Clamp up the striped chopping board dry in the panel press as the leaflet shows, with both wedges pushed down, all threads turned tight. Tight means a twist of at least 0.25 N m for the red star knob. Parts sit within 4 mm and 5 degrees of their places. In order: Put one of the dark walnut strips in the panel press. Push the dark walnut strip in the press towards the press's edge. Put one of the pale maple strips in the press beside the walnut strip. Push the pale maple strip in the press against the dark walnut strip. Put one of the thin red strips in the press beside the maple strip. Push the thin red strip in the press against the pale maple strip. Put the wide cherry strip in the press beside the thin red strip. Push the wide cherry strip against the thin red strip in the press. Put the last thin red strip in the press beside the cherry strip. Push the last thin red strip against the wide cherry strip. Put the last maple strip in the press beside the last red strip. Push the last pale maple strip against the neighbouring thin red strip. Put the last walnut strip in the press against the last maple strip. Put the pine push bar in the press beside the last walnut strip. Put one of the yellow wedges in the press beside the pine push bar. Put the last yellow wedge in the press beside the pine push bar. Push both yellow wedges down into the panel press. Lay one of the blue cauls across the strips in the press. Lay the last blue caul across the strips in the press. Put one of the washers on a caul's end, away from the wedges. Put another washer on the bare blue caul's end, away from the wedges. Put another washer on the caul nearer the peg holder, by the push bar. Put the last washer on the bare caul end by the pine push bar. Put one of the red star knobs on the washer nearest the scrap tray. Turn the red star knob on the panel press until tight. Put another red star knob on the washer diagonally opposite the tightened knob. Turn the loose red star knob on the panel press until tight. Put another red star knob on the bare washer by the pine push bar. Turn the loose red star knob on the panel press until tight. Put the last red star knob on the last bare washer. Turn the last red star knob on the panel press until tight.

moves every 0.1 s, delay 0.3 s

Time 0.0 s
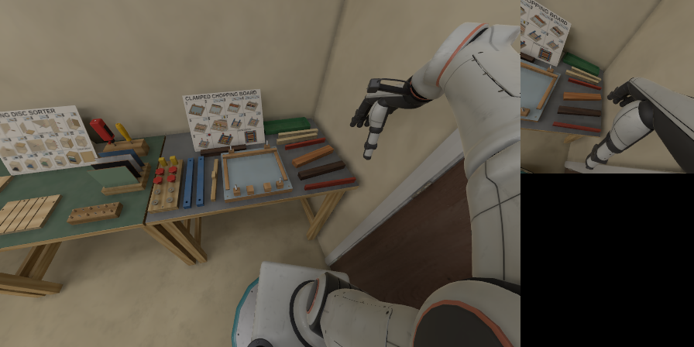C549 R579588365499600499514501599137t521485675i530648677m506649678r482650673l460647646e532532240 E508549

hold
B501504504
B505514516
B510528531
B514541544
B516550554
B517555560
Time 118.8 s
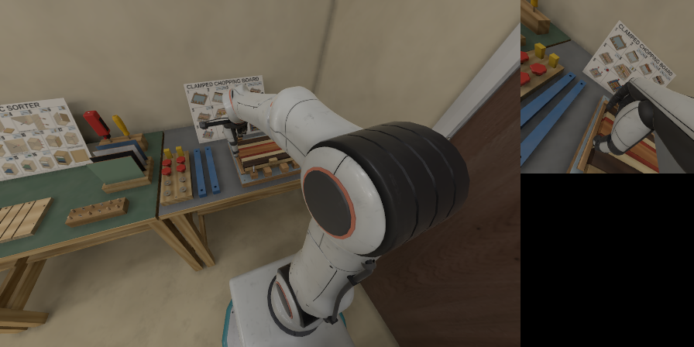C546 R467618401500600505468496595048t522520677i521616678m508562606r486557594l470556584e522531278 E481547

R450502510499500501500t500510500i500493500
R450503509t500503500i500494500
R451502509500500501500t500504500i500496500
R451502509500500501500i500496499
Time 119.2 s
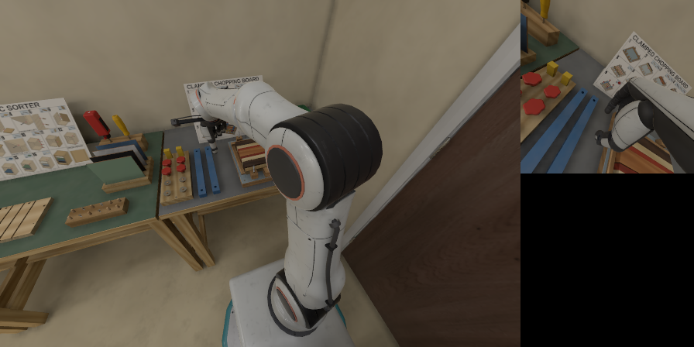C546 R442620406501600503467498595027t522532677i522599678m508562605r486557594l470556584e513534290 E481547

R450502509499500501500t501513497i501487496m500500497r500501497l500500498
R452502509t499502500i499499500m501500500r499500500l500500501
R456501509t500507498i500493499m500500499r500500499l500500499
R470505505500500501500t499495501i499506502m500500502r500500502l500500501
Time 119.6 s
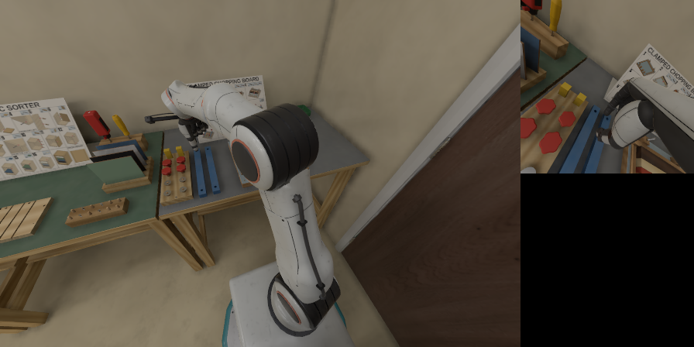C546 R420621410501600501468499595019t522538677i522594678m508562605r486557594l470556584e500540301 E481547

R486509502
R497507501i499505501
R500502500
Ri500501500m499500500l501500500
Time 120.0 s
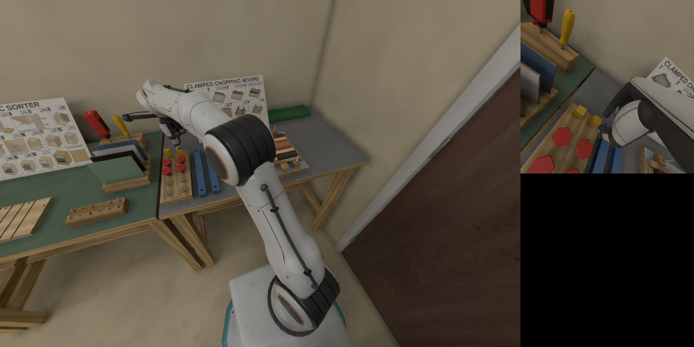C546 R401623413501600499468501595009t522545675i522587677m509562604r486557593l469556584e488548310 E481547

hold
hold
hold
hold
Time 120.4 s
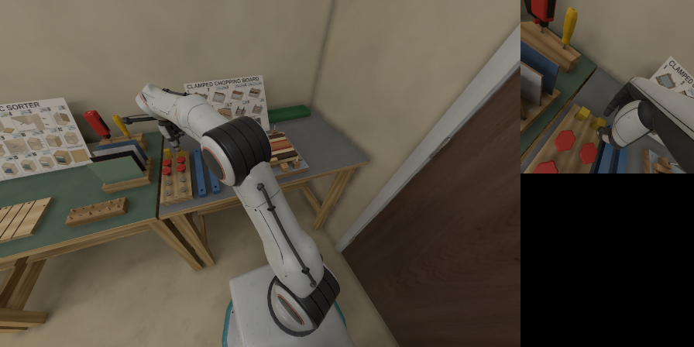C546 R400625413501600500468501595015t521540676i522592678m509562605r486557594l469556584e487549310 E481547

R503498499i500501500
hold
Rm499500500
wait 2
Ri501500500m499500500
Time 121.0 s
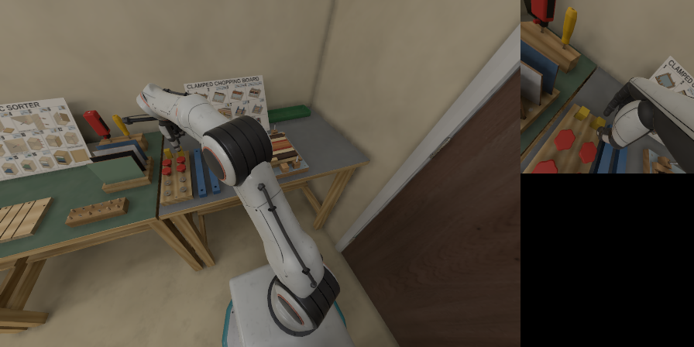C546 R400625413500600500468500595016t521540676i523592678m508562606r486557594l470556584e488549310 E481547

hold
Rm498500500
Ri501501500m499500500
hold
Ri501501500
R501500500i501501500m499499500
R500506500500499501500
R500512500501499501500
R500513500m499500499
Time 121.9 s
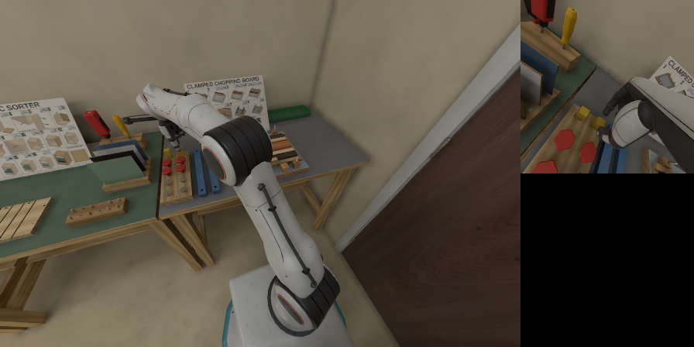C546 R400625413500600500468500595016t521540676i526592678m506562606r486557594l470556584e488549310 E481547

R501509499t500502500i499501500
R501505499t500508500i499496500
R501502499t500511500i500492500
Rt500510500i501492500m499500500
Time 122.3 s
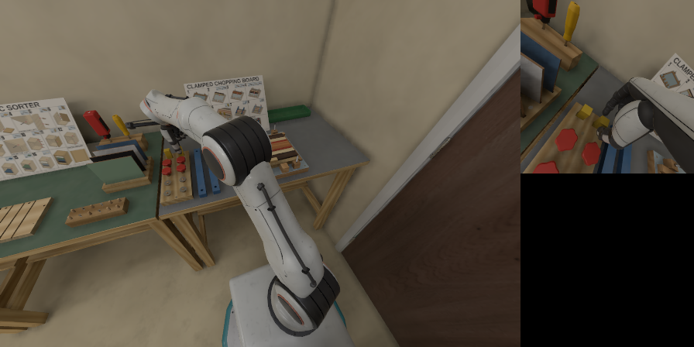C546 R400630413500600500467500594016t521540676i526592678m505562606r486557594l470556584e487549310 E481547

Rt500503500i501491500
Rt500499500i499500500
Rt501505498i499496498m501500499r500500498l500500499
R502497500t502512496i499492496m502500495r500500496l500500496
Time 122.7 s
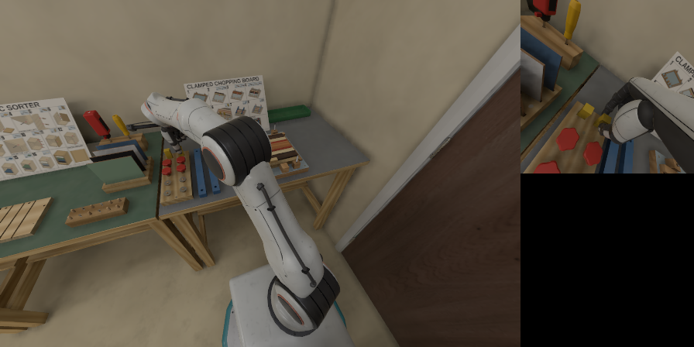C546 R400631413500600500467499594003t521550677i527586678m504561605r486557594l470556584e487549310 E481547

R502487500t502515495i500488495m502499495r500500496l501500496
R505477499t502513496i500488496m502500495r500500496l501501496
R520474496i499488496m502500496r500500496l501501496
R537478493m501500496r500500496
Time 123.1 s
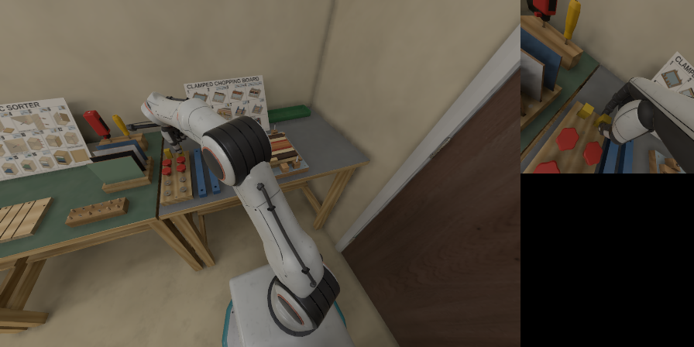C546 R400631413500600500467500594002t521550676i526585678m505562604r486557592l470556583e487549310 E481547

R549485491501500501500m501500496r500501496l500501497
R553491489m501500496r500501496l500501497
R555493489501500500500m501500496r499501496l500501497
R555493490i500488496m501500496r499501496l500501497
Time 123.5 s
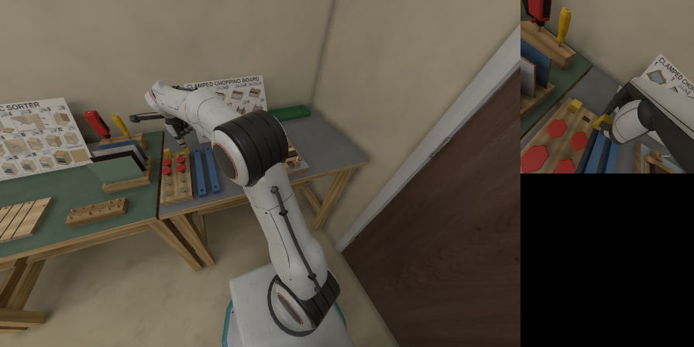C546 R410621412499600501467499594001t520551676i524585677m508562597r486557586l470557578e494544306 E481547

R555493490
R554494490500500500500t502512496m500501497r500502498l500501498
R554493490
R556493490501500499500
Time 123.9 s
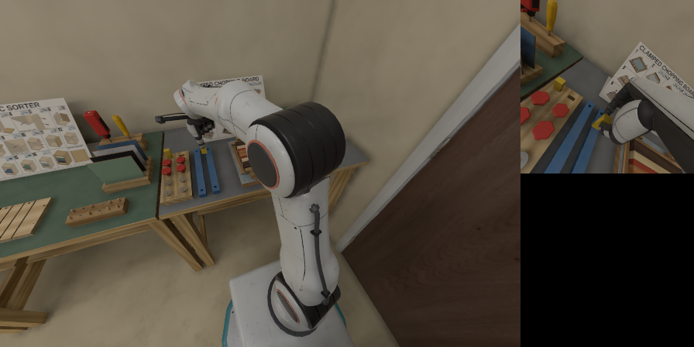C546 R434619407498600503467496594001t520551676i523585677m509562592r486558581l469558574e508536295 E481547

R555493490m500501499r499502499
R555494489500501499500
R554493490
R554493490500500499500
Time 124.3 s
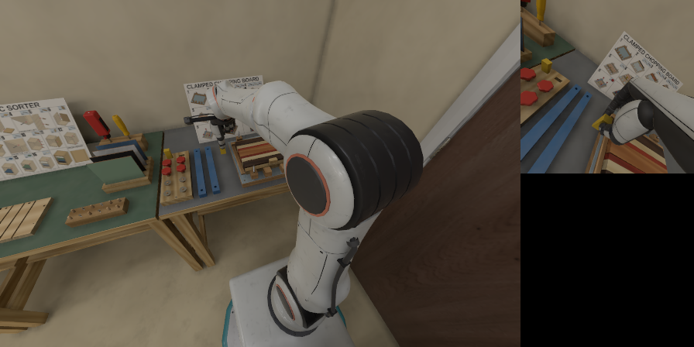C546 R457616403497600505467494594002t520551676i522584677m509563590r486560580l469559572e519532282 E481547

R555494490t501513496
R555494490500500500500
R554494490501500500500
R554494490
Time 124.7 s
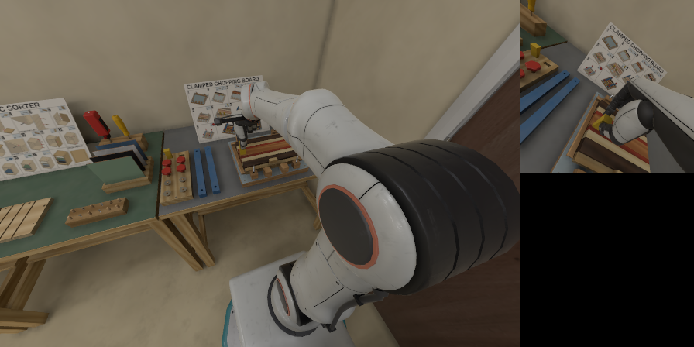C546 R480614399497600506467493594002t520551676i522584677m509564589r485561580l469559572e525531270 E481547

R555494490
R554494491500500499500
R547497492
R539503493
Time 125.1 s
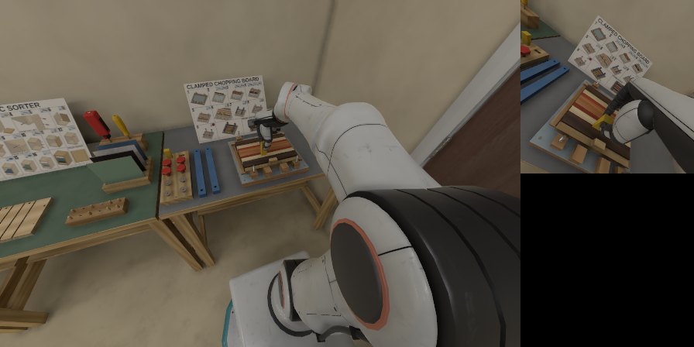C546 R503611395496600508467491594002t519551675i522584677m509564589r485561580l469559572e525532260 E481547

R523511496
R508515499
R501511501
R499504501
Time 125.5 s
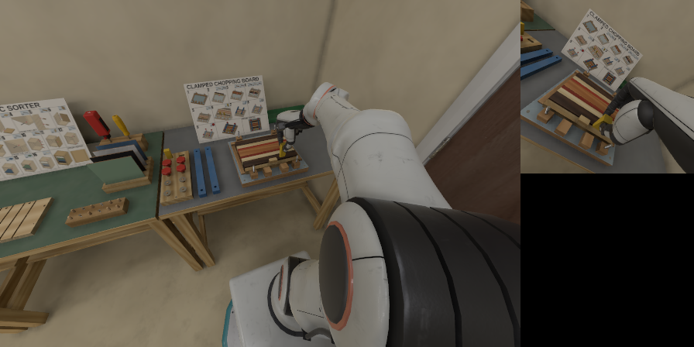C546 R521611392495599510467489594002t518551675i522584677m509564589r485561580l469559572e522532257 E481547

hold
Rt501512496i502487496
hold
hold
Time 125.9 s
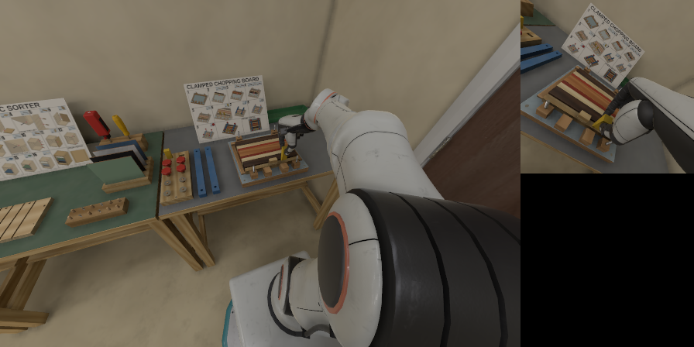C546 R522615392496600509467491594002t518551675i522584677m509564589r485561580l469559572e522532258 E481547

hold
R499500500
hold
hold
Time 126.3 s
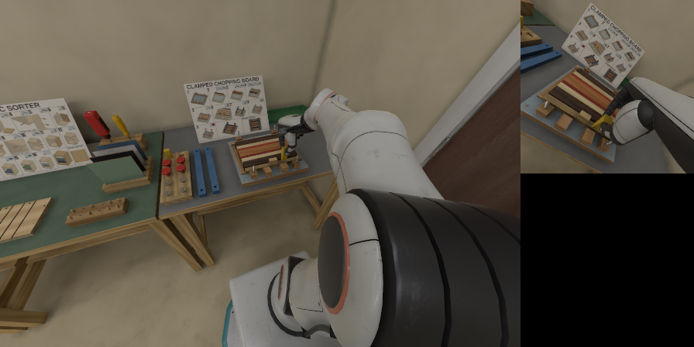C546 R522615392496600509467491594002t517551675i522584677m509564589r485561580l469559572e522532258 E481547

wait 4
R500502498501503501500
R500504497502505503500
R499505497502506503500
R499504497502506503500
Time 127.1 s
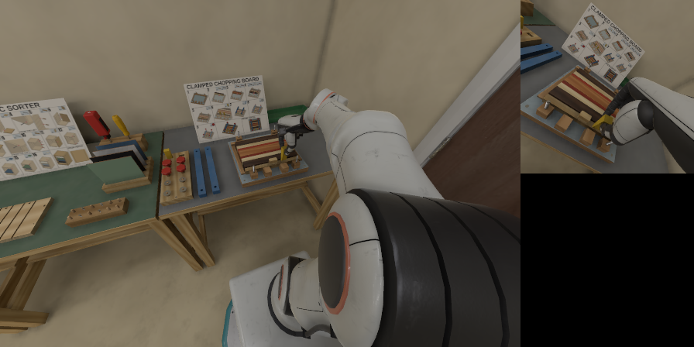C546 R521615392496600509467491594002t517551675i522584677m509564589r485561580l469559572e522532258 E481547

R499505498
R500507499
R501506500
R501505498
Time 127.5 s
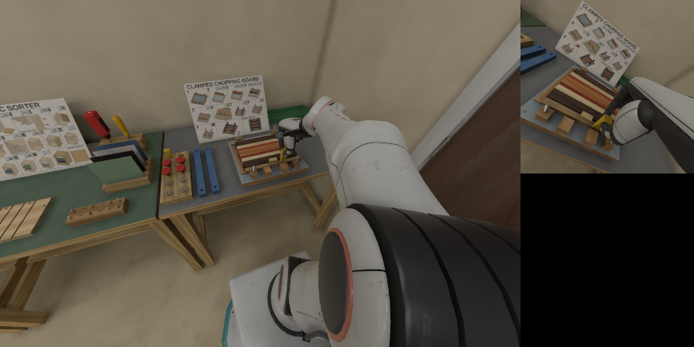C546 R521617391493599511474488596002t517551675i522584677m509564589r485561580l469559572e521533255 E481547

R500505498
R500505500
R500505501
R500505502
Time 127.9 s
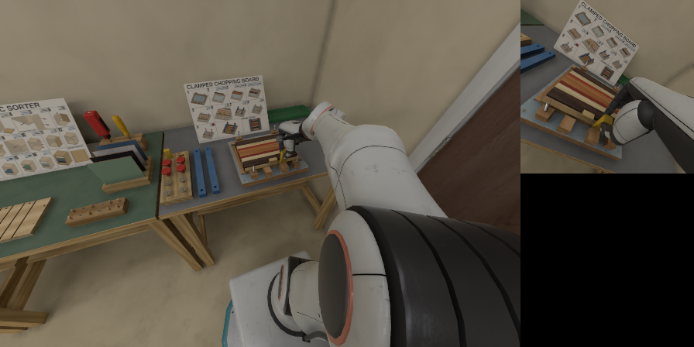C546 R521619391493599512476487596002t517551675i522584677m509564589r485561580l469559572e521533255 E481547

R500503501
hold
hold
hold
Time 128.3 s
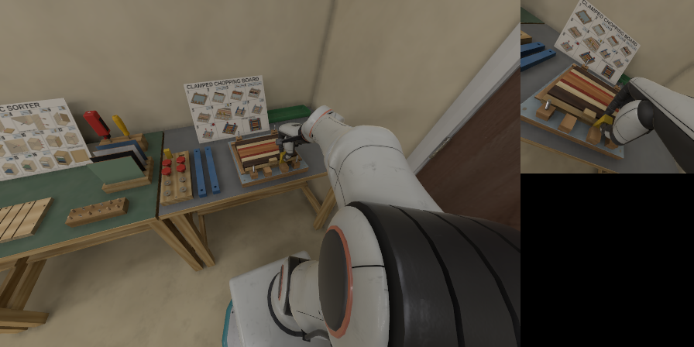C546 R521622391493599512476487596002t517551675i522584677m509564589r485561580l469559572e522532256 E481547

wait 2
Rt501506498i501494498
Rt500499500i500499500
Ri500501500
Rt500499500i499502500
Rt500499500i499502500
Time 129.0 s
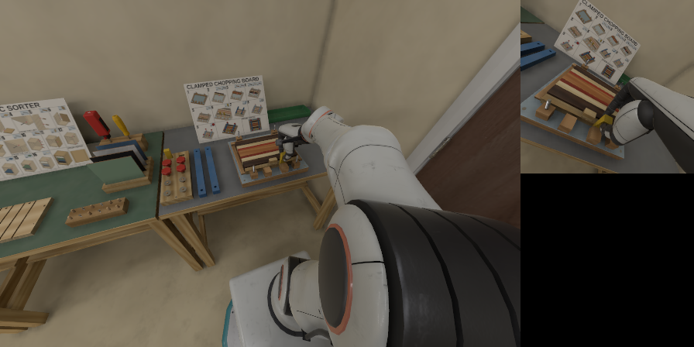C546 R521622391493599512476487596002t517550675i522584677m509564589r485561580l469559572e522532256 E481547

Rt501498500i500503500
Rt500497500i500503500
Rt501496500m500500502r500499501l500499501
Rt502495500i499502500m500499507r501496504l501498505
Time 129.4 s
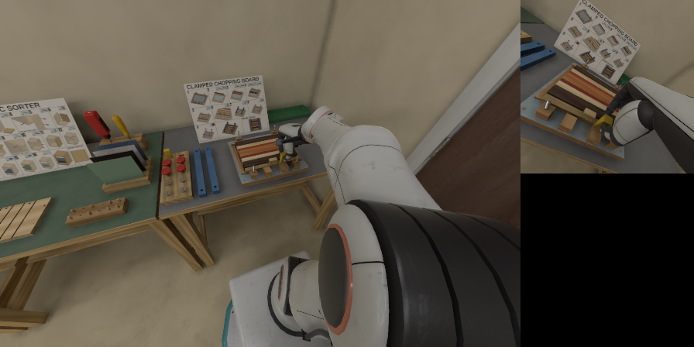C546 R521622391493599512476487596005t517548675i522586677m509564589r485561580l469559572e522532256 E481547

Rt503496501i499502501m500499506r500497509l501498504
R499494500t503497501m499499510r500500507l501498508
R496483500i500501500m499500506r500500505
R483481502m499501506r500500503l500500504
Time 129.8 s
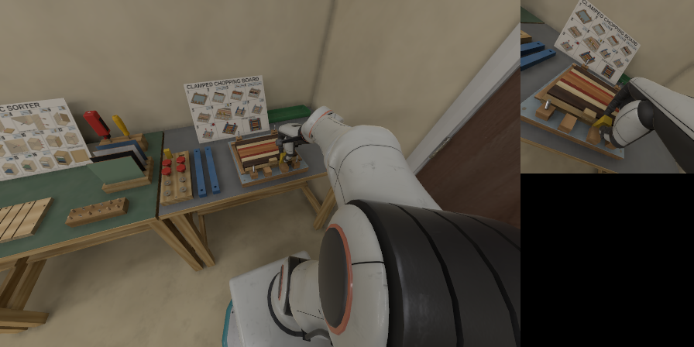C546 R521622391493599512476487596011t518544675i522590677m509563591r486559581l469558574e522532256 E481547

R463491505499500499500t501499500m500500503r500500503l501500502
R449499508498499499500m500500503r500500503l501500503
R444501508m500500503r500500503
R445502507499499500500m500500503
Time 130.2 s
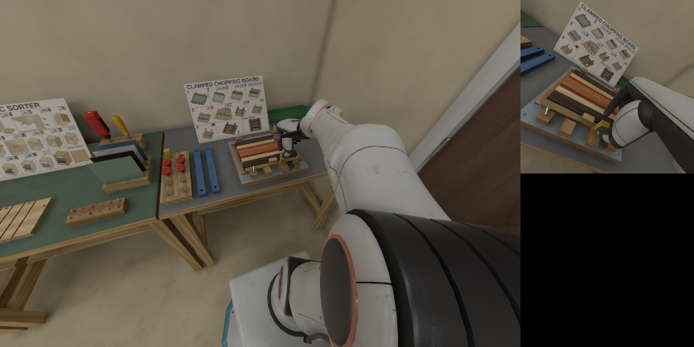C546 R519618392493599512476486596015t520541676i522592678m509562600r486558589l469556581e522533254 E481547

R443502507499498500500i499500500r500499502
R443502508
R444502508500499500500
R443502507499498500500l500499500
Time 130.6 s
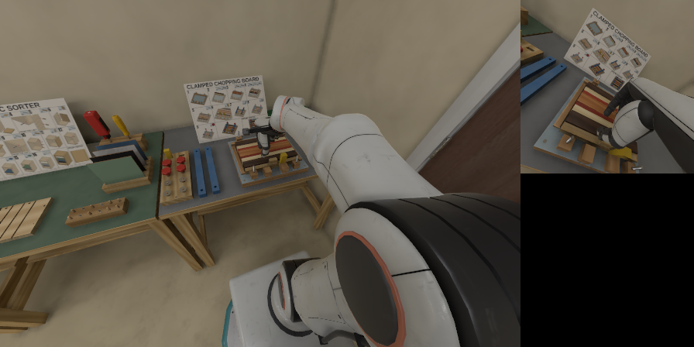C546 R495617395495599509475490596016t521540676i522592678m509562604r486558593l470556584e526532259 E481547

R444502507i501500500m499500501
R444502507499499501500
R444502507499499501500l501500500
R445502508499498500500
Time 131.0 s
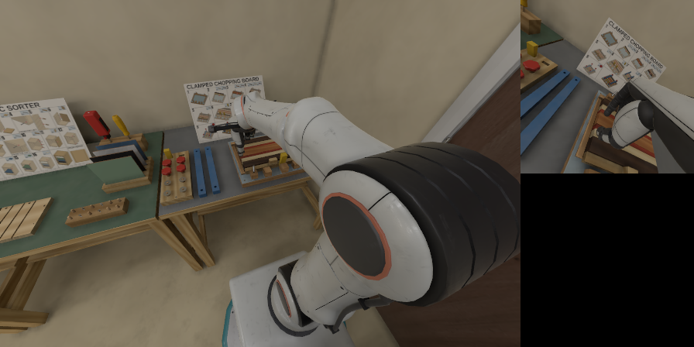C546 R471618398497600507473492596016t521540676i521593678m509561605r486557594l470556584e525531270 E481547

R446502508
R445502507500499501500
R445502507499498501500
R445502507499498500500
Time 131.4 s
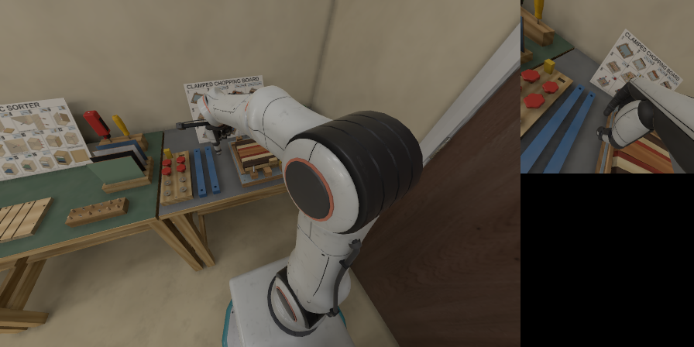C546 R447619401498600505471494596016t521540676i522593678m508561606r486557594l470555584e517532283 E481547

R447502508m499500500
R445502507500499500500
R446501507499499500500
R448501507499499500500i501500500
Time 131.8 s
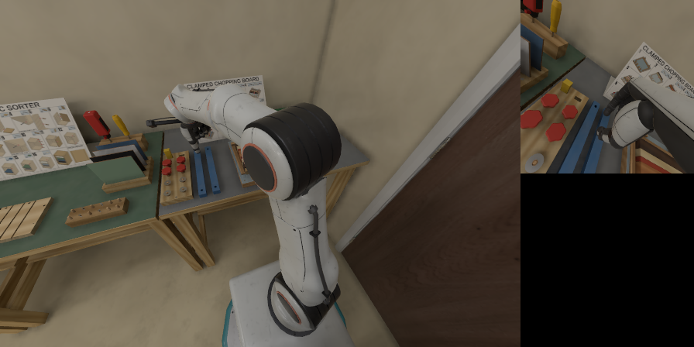C546 R423620404499600503470497595016t521540676i522593678m508561606r486557594l470555584e505536295 E481547

R449501507500498501500m499500500
R461504505500499501500
R478508504m499500500
R491508502i501500500
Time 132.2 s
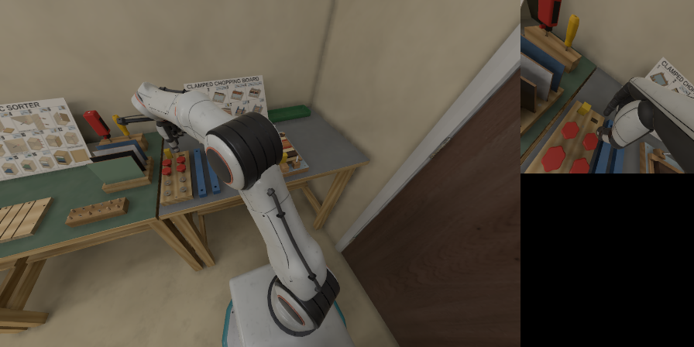C546 R399621407500600501468499595016t521540676i523593678m508561606r486557594l470555584e489546306 E481547

R498504500
hold
Rm499500500
Ri499500500
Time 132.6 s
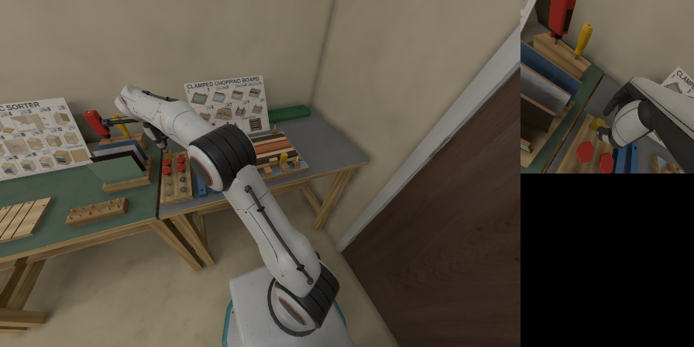C546 R387625409501600500468500595016t521540676i524593678m507561606r486557594l470555584e480554311 E481547

hold
hold
R503498500i500501500
Rm499500500
Ri501500500
